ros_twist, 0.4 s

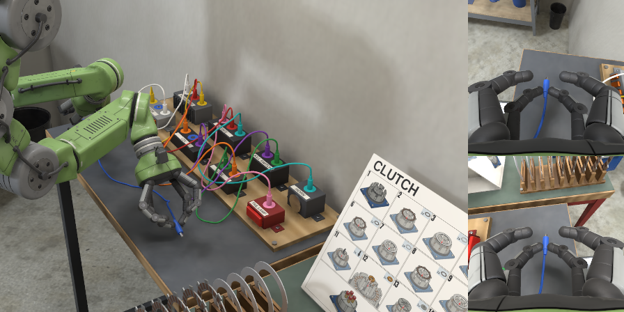R 320 -260 82, 0 -73 -69, -100 6 -7, 36, tips 18 -26 131, 18 26 130, -18 9 143, -18 -12 145. L 325 283 82, 0 71 -70, 100 7 7, 36, tips 18 26 131, 18 -26 130, -18 -11 145, -18 11 144. Base. Camera -161 -1246 904, 45 72 -52, 85 -53 1

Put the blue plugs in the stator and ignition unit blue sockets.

right_twist: {linear: {x: 0.135, y: 0.228, z: 0.055}, angular: {x: 0.79, y: -0.38, z: -0.47}}
right_gripper: {position: 0.036}
right_thumb: {thumb_x: 0.000, thumb_y: 0.000, thumb_z: 0.000}
right_index: {index_x: 0.000, index_y: 0.000, index_z: 0.000}
right_middle: {middle_x: 0.000, middle_y: 0.000, middle_z: 0.000}
right_ring: {ring_x: 0.000, ring_y: 0.000, ring_z: 0.000}
left_twist: {linear: {x: 0.135, y: 0.013, z: 0.050}, angular: {x: -0.79, y: -0.35, z: 0.48}}
left_gripper: {position: 0.037}
left_thumb: {thumb_x: 0.000, thumb_y: 0.000, thumb_z: 0.000}
left_index: {index_x: 0.000, index_y: 0.000, index_z: 0.000}
left_middle: {middle_x: 0.000, middle_y: 0.000, middle_z: 0.000}
left_ring: {ring_x: 0.000, ring_y: 0.000, ring_z: 0.000}
cmd_vel: {linear: {x: 0.000, y: 0.000}, angular: {z: 0.000}}
